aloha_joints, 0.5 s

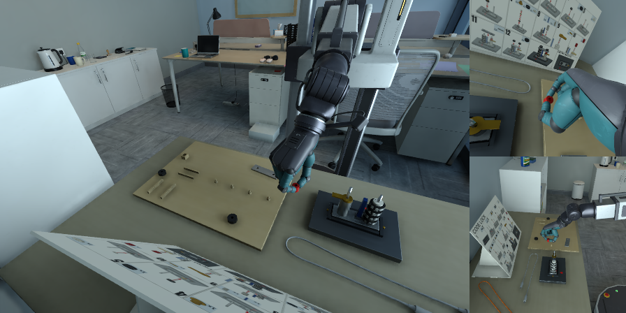R joints -5 81 71 -17 -47 41, 708 32 89, 5 12 -99, 90 -44 -1, 0, tips 18 35 104, 19 60 105, 7 32 70, -8 28 65, -17 31 56. Torso joints 690. Base. Camera 1068 87 443, -70 -40 -59, -46 89 -6
[-0.079, 1.419, 0.071, -0.297, -0.827, 0.710, 0.00, 0.018, 0.035, 0.104, 0.019, 0.060, 0.105, 0.007, 0.032, 0.070, -0.008, 0.028, 0.065, -0.017, 0.031, 0.056, 0.690, 0.000, 0.000, 0.000]

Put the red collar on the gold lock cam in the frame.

[-0.240, 1.474, 0.046, -0.254, -0.883, 0.661, 0.00, 0.018, 0.038, 0.102, 0.020, 0.055, 0.102, 0.007, 0.032, 0.070, -0.008, 0.028, 0.063, -0.017, 0.030, 0.058, 0.690, 0.000, 0.000, 0.000]
